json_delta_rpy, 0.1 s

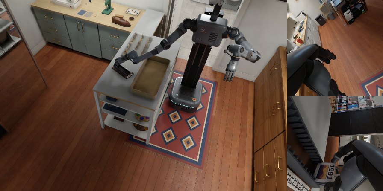R 458 -832 76, -29 -65 -71, 85 -51 12, 30, tips 16 14 123, 26 76 125, 6 44 70, -13 41 63. L 570 207 380, 0 0 -100, -100 0 0, 96, tips 17 13 122, 29 -106 123, 6 -107 125, -18 -107 121. Base. Camera 1910 -187 1583, -59 -13 -79, -29 96 6

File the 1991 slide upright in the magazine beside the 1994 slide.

{"right": {"position": {"x": -0.7, "y": -0.6, "z": -2.0}, "grip": 0.16}}
